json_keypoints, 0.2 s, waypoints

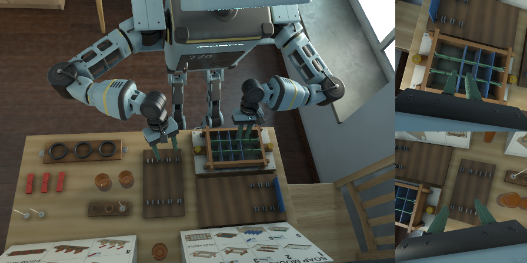R 462 -235 961, 40 15 -91, 35 -94 0, 60. L 416 85 912, 41 -4 -91, -9 -100 0, 20. Base. Camera 861 -299 1914, -43 18 -88, 18 98 11
{"right": {"points": [414.8, -252.7, 1070.0, 448.4, -196.9, 961.5, 476.2, -272.4, 961.2]}, "left": {"points": [366.4, 89.6, 1021.1, 414.2, 65.1, 911.9, 417.7, 105.3, 911.9]}, "base": [0.0, 0.0, 0.000]}

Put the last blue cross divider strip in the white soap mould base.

{"right": {"points": [414.9, -252.7, 1069.9, 448.5, -196.9, 961.3, 476.3, -272.4, 961.0]}, "left": {"points": [400.4, 110.8, 1039.3, 447.9, 86.5, 929.9, 451.4, 126.8, 929.9]}, "base": [0.0, -0.1, 0.000]}
